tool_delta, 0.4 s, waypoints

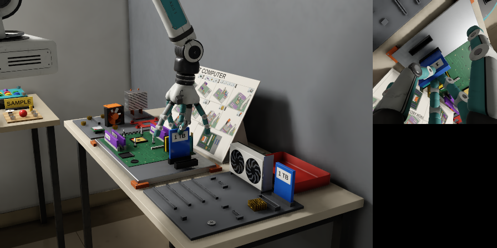R -24 423 1332, -13 99 -1, -48 -5 88, 4, tips 0 -11 145, 90 -29 145, 5 8 146, -6 7 146, -89 -29 145. Base. Camera 555, 0 29 96, 100 0 0

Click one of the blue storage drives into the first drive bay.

R499499517500500500531t500535469i500500499m482471470r518468468l500500500
